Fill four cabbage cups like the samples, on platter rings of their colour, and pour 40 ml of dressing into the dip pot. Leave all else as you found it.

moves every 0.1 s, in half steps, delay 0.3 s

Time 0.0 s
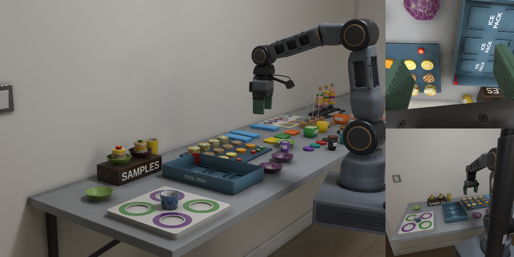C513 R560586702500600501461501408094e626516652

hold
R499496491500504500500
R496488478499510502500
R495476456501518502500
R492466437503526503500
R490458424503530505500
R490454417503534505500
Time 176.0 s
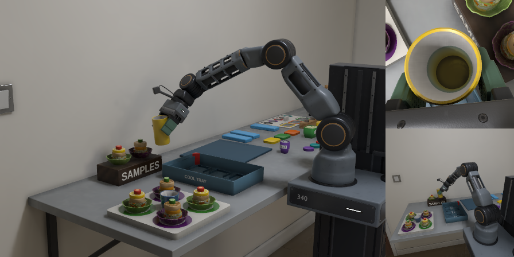C513 R470602690445575464445499584055e569533678

R530516390504484493500
R529516392504484493500
R530514394504484495500
R530514394504486495500
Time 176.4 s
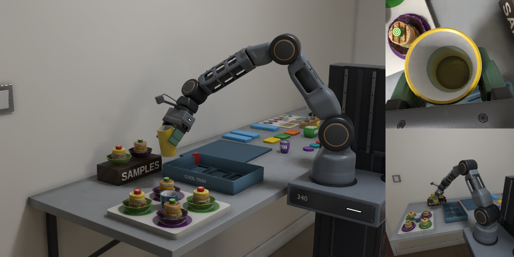C513 R476606666453579461436500577055e572529669

R530514394506486495500
R527516399506486495500
R524514415504486495500
R520514429504490495500
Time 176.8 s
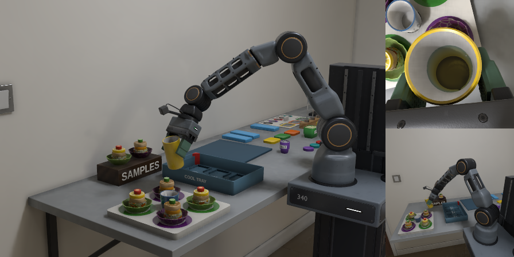C513 R482610643461582459428500569055e575526661

R514516454503494497500
R508518475501496498500
R502512492
hold
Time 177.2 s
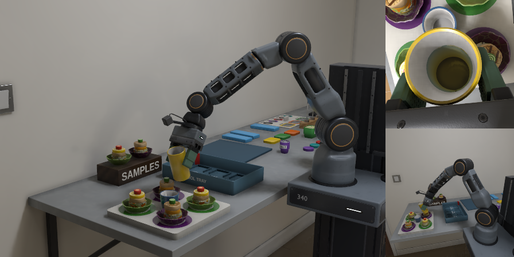C513 R487613626467585459422500563055e575526654

R502498499
hold
hold
R500502500505500497500
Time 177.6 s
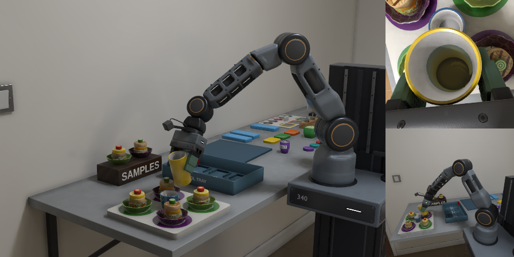C513 R487616624468585459421500562055e574527653

R501506498511500491500
R501512496519498485500
R501516498525498480500
R501520498527500479500
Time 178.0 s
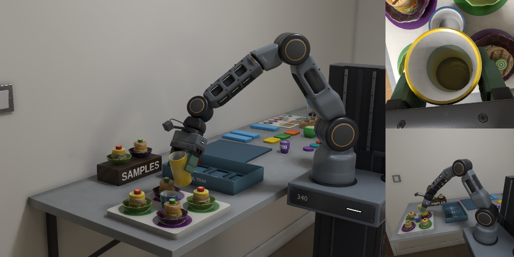C513 R488616624469587461422500562055e574527653

R499520498527500479500
R497522495527500479500
R497522497527500479500
R499520498527500479500
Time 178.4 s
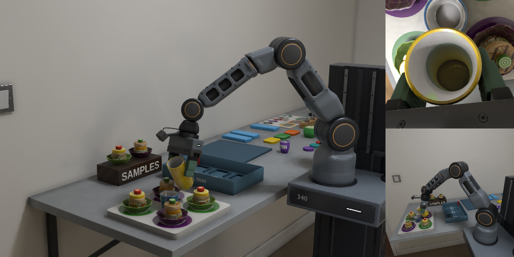C513 R488620624483596478421500562055e569530649

R500512500527500479500
R504508501527500479500
R505504506528500477500
R506502506528500477500
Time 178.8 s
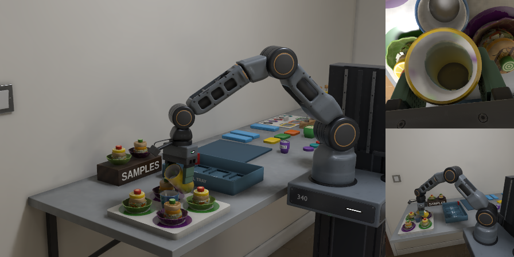C513 R487624623498600498422500562055e562537644

R505500506528498477500
R505500504519498485500
R503500503509500492500
R501498502503500497500
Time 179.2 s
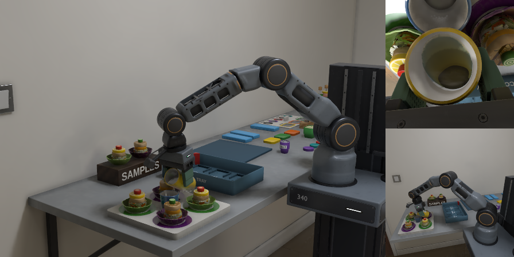C513 R488625624517596521421500562055e555547638

R499498502503500497500
R500498500505500497500
R500498500505500497500
hold
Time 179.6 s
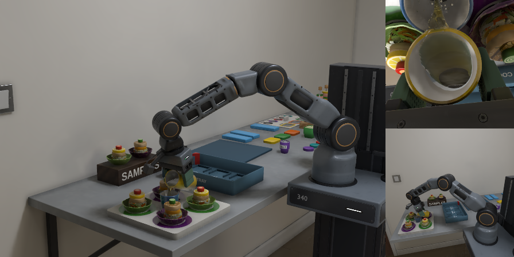C513 R488625625520595525421500562055e554549637

R501498498503500497500
R501498498503500497500
R501498498503500497500
R500498500503500497500
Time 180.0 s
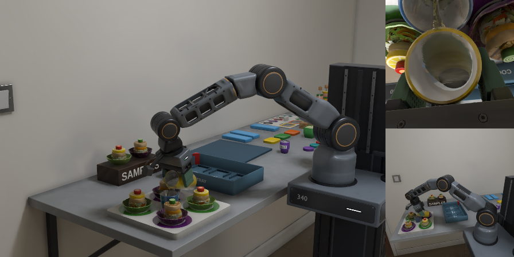C513 R488625625522594528422500562055e553550637

R500498500505500497500
R500498500505500497500
R500498500503500497500
R500498500503500497500
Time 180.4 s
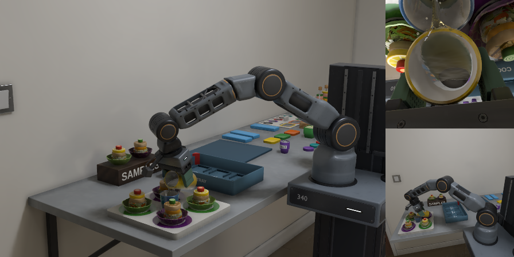C513 R488625625524592530422500562055e552552636

hold
R499498498503500497500
R499496498505500497500
hold
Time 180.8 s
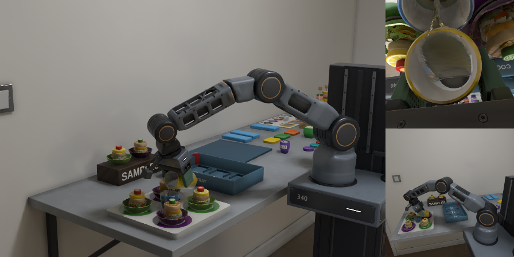C513 R488625625526591533422500562055e551554635

R499498498
hold
R498498499
R498498499
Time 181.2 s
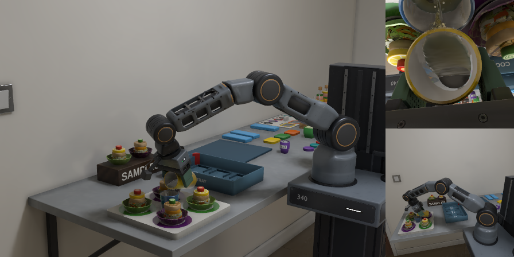C513 R488625624527590535422500562055e550555634

R499498498
hold
hold
R500498500
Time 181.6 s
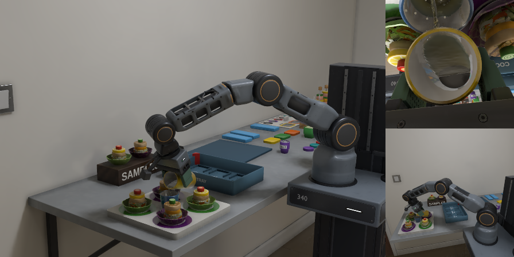C513 R488625624527590535422500562055e550556634

R498498499498500501500
R498498499489500509500
R500500500478500518500
R500500500472500523500
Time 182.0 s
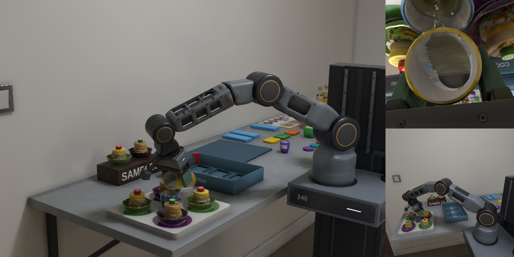C513 R488625624527590534422500562055e550556634

R501500498470500522500
R499498498470500522500
R498496499472502523500
R498492499473502521500
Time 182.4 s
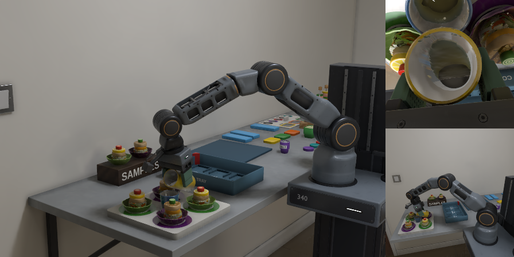C513 R487625623513598517421500562055e556546639

R498488499473500521500
R502482501472500523500
R503476503472500523500
R503472505472500523500
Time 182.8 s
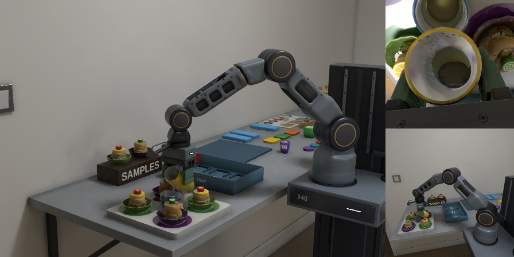C513 R487624623499600498422500562055e560539643

R501474504473500521500
R501476502471500520500
R501478502473500521500
R501482502478500518500
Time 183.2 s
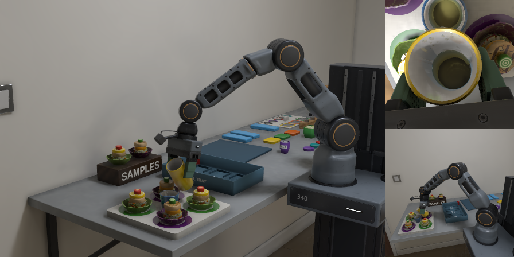C513 R488620623482596478421500562055e568532648

R502488501485500514500
R500494500492500506500
hold
hold
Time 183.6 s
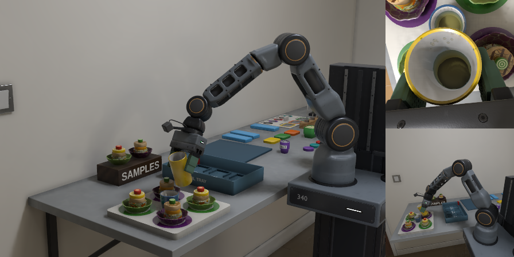C513 R488616624469587461421500562055e573527652

hold
hold
hold
R497490510499502502500
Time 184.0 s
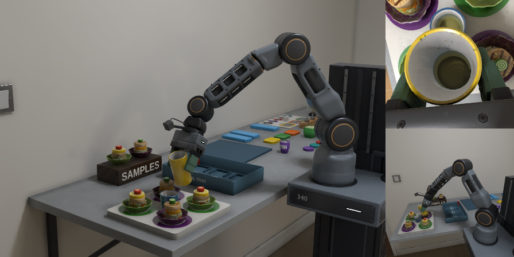C513 R488615624468585459421500562055e574527653

R495480522499504502500
R490478541498506501500
R483482562497508503500
R477484583494512505500
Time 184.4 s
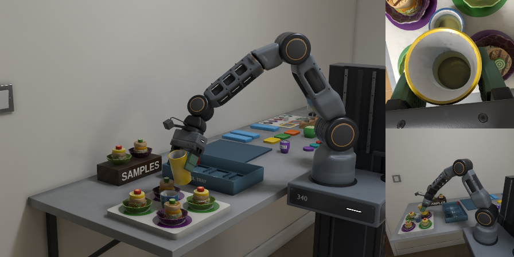C513 R487614625467585459422500562055e574527653

R475482595494514505500
R473482602494514505500
R471482606496514507500
R471482608496516507500
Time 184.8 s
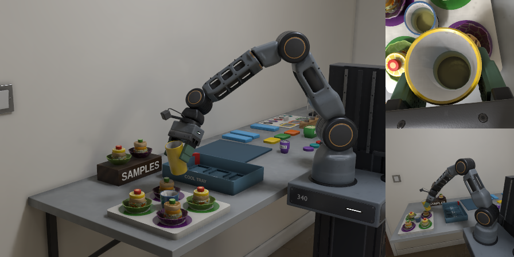C513 R484611639462583459426500568055e575526658

R472482604496516505500
R470482604496516505500
R470484606494516506500
R471482608494514506500
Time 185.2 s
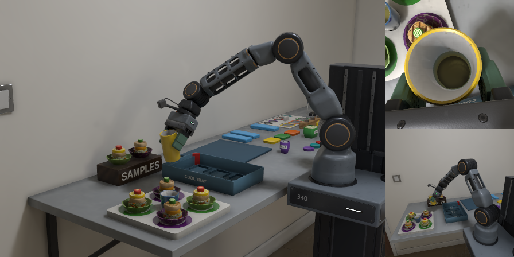C513 R478607662454580460434500575055e574527666

R471482606496514507500
R472482604498516508500
R471484606498516508500
R471488608496516507500
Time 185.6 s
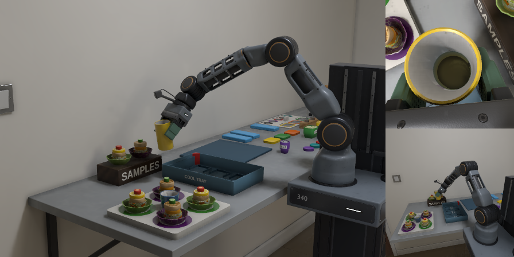C513 R472603685447576462442501582055e571531674

R471492606496516507500
R471496608498516508500
R471504606498514508500
R473524602498514508500
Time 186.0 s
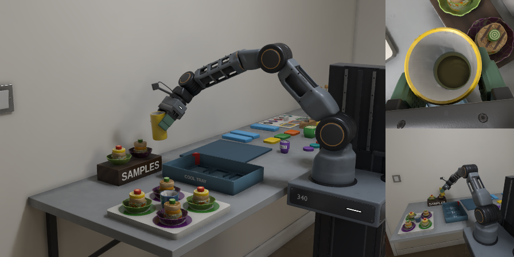C513 R465600707440572467452500588055e567537684

R473544594498514508500
R477562581498512508500
R481576567498510506500
R488586545499508504500
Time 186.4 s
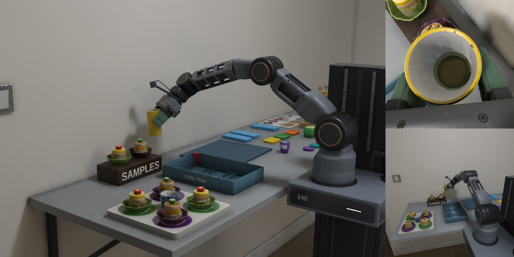C513 R460603730433569472462500592055e561549695

R494590525
R498582508
R500568500
R501552498
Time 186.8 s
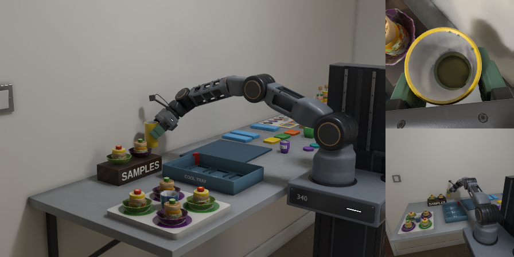C513 R456620743429566476468500595055e557566703

R501534498
R501516498
hold
R500498500
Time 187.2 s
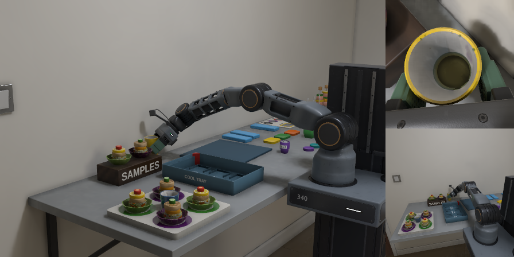C513 R456633743429566476468500595055e555574705

hold
hold
R500500500500500500513
hold
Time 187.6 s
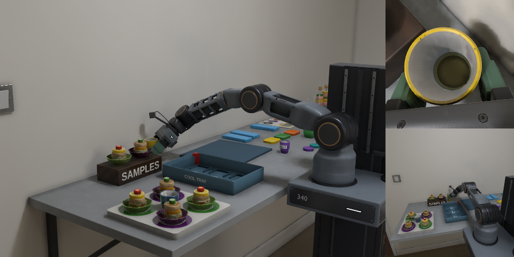C513 R456635743429566476468500595055e555576705

hold
hold
hold
hold
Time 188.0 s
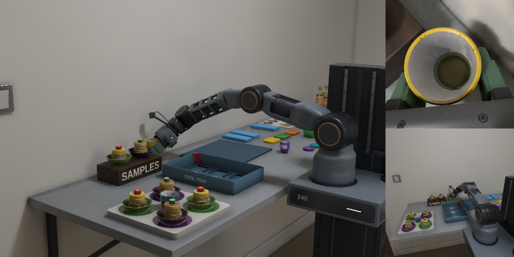C513 R456635743429566476468500595060e555576705

R500496500
R500480500
R500460500
R501432498
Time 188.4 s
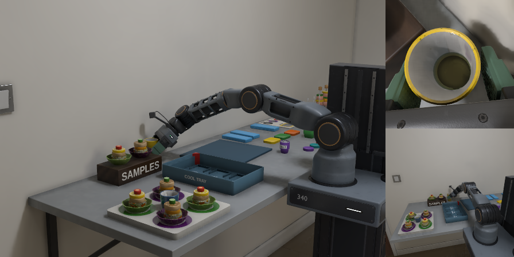C513 R456635743429566476468500595068e555576705

R503410497
R514400488
R530400476500500500526
R542408467
